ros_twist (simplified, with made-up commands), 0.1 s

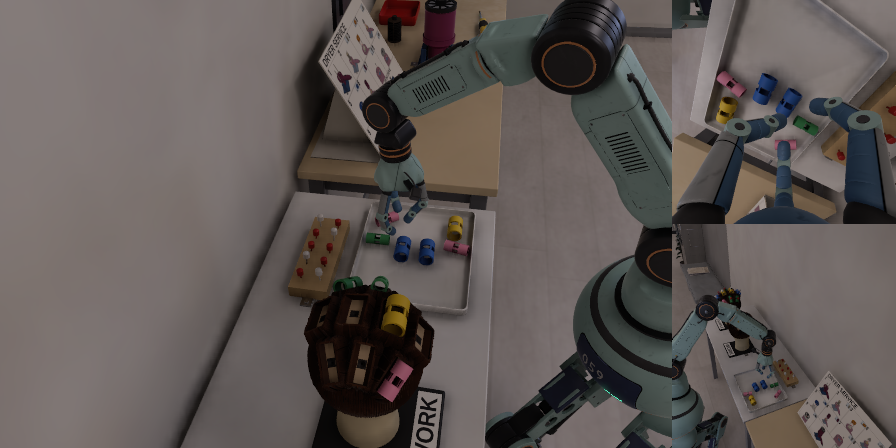R 231 -388 76, -8 11 -99, 75 -65 -13, 42, tips 0 -5 144, 36 20 146, -36 20 147. Base. Camera 738 389 867, -31 -69 -65, -89 46 -5

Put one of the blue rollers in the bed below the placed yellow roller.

twist: {linear: {x: -0.021, y: -0.008, z: -0.083}, angular: {x: -0.01, y: 0.07, z: 0.01}}
gripper: {position: 0.044}
thumb: {thumb_x: 0.000, thumb_y: 0.000, thumb_z: 0.000}
index: {index_x: 0.000, index_y: 0.000, index_z: 0.000}
middle: {middle_x: 0.000, middle_y: 0.000, middle_z: 0.000}
cmd_vel: {linear: {x: 0.000, y: 0.000}, angular: {z: 0.00}}
